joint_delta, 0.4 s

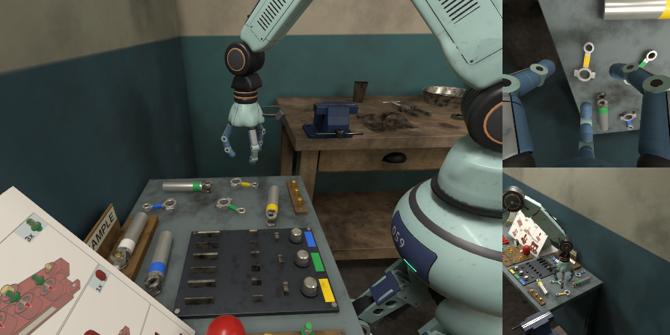R joints 31 28 103 6 43 -83, 410 -254 111, 0 0 -100, 66 75 0, 73, tips 0 -51 147, 36 20 147, -36 20 147. Torso joints 278. Base. Camera 422 414 432, -3 -88 -48, -100 4 -1

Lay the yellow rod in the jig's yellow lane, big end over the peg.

R488584448505463592482t500509499i491495498m509495498
